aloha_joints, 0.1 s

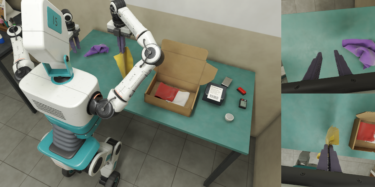R joints 132 27 -96 84 -54 106 -119, 417 -124 309, 0 0 -100, 0 -100 0, 3. L joints 109 51 -99 90 102 -96 -47, 494 295 128, 0 0 -100, 100 7 0, 39. Torso joints 258. Base. Camera -360 -579 1018, 58 25 -77, 40 -91 1
[1.910, 0.884, -1.727, 1.571, 1.785, -1.677, -0.814, 0.30, 2.304, 0.473, -1.676, 1.474, -0.934, 1.855, -2.084, 0.03, 0.258, 0.000, 0.000, 0.000]

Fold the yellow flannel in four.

[1.910, 0.883, -1.727, 1.571, 1.785, -1.678, -0.814, 0.30, 2.366, 0.512, -1.762, 1.439, -0.910, 1.867, -2.182, 0.00, 0.258, 0.000, 0.000, 0.000]
